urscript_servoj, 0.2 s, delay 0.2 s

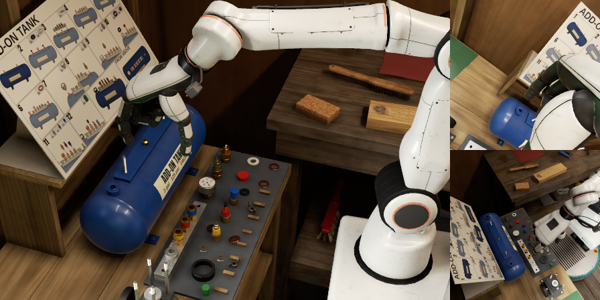R joints -11 -12 105 -27 60 2, 568 83 425, -1 0 -100, 100 -6 -1, 68, tips 22 4 177, 21 126 178, 8 62 106, -14 57 94, -31 56 85. Torso joints 490. Base. Camera 187 1088 1263, 18 -76 -63, -97 -24 1
servoj([-0.1869, -0.2027, 1.8353, -0.4664, 1.0455, 0.0384])
rq_move(127)
set_thumb([0.022, 0.004, 0.177])
set_index([0.021, 0.126, 0.178])
set_middle([0.008, 0.062, 0.106])
set_ring([-0.014, 0.057, 0.094])
set_little([-0.031, 0.056, 0.085])
set_torso([0.490])
set_base([0.000, 0.000, 0.0000])

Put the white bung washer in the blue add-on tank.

servoj([0.0677, -0.1932, 1.9253, -0.2811, 0.8921, -0.1696])
rq_move(171)
set_thumb([0.022, 0.021, 0.175])
set_index([0.021, 0.108, 0.169])
set_middle([0.008, 0.062, 0.105])
set_little([-0.031, 0.055, 0.085])
